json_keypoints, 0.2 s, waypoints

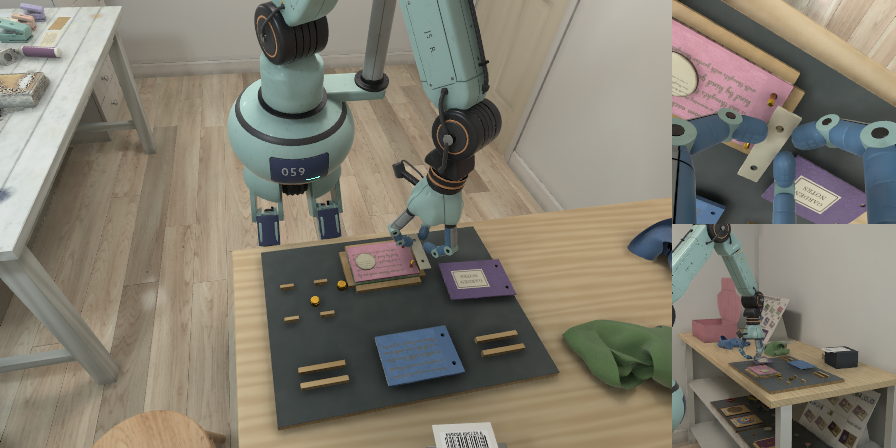R 395 178 53, -2 -7 -100, 1 100 -7, 21, tips 0 -23 133, 12 9 132, -15 9 131. Base. Camera 848 -93 615, -68 16 -72, 19 98 4
{"arm": {"points": [397.4, 187.2, 172.5, 394.5, 158.2, 54.3, 395.0, 198.7, 51.3], "thumb": [0.0, -22.6, 132.9], "index": [12.1, 8.6, 132.0], "middle": [-14.8, 9.1, 131.5]}, "base": [0.0, 0.0, 0.000]}

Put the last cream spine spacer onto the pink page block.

{"arm": {"points": [396.7, 185.3, 172.6, 393.7, 163.7, 53.8, 394.2, 189.7, 52.0], "thumb": [0.0, -19.1, 131.3], "index": [12.5, 4.3, 131.0], "middle": [-15.2, 7.1, 131.1]}, "base": [0.6, 0.7, 0.000]}
